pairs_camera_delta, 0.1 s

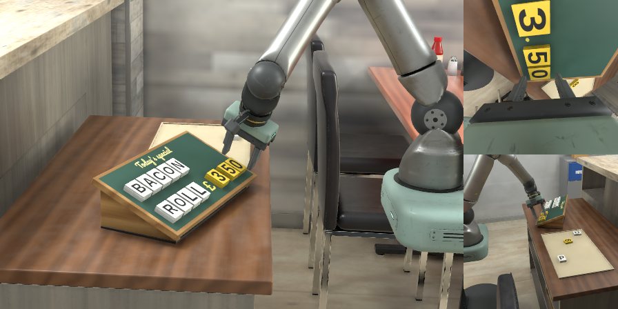R 16 4 1719, -24 69 68, -83 -51 23, 56. Camera 590, 3 -95 -30

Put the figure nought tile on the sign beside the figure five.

position x=+9 y=-37 z=+8 rotation rx=-9.5 ry=-1.7 rz=+0.5 grip=+40
